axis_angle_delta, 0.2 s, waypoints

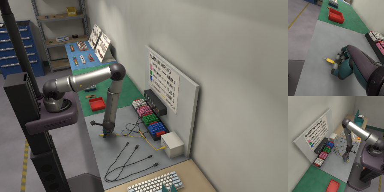R 296 52 807, -23 10 -97, 39 92 0, 5, tips 18 33 105, 18 62 107, 7 43 73, -10 40 65, -21 39 59. Base. Camera 150 -1076 1838, 31 78 -54, 92 -38 -2

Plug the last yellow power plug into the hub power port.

position: 0.0 0.0 -1.1; gripper: 0.7; thumb: 0.0 -0.2 0.1; index: 0.0 0.1 0.1; middle: 0.0 0.0 0.2; ring: 0.0 0.0 0.1; little: 0.0 0.1 -0.1
base: 0.0 0.0 0.0
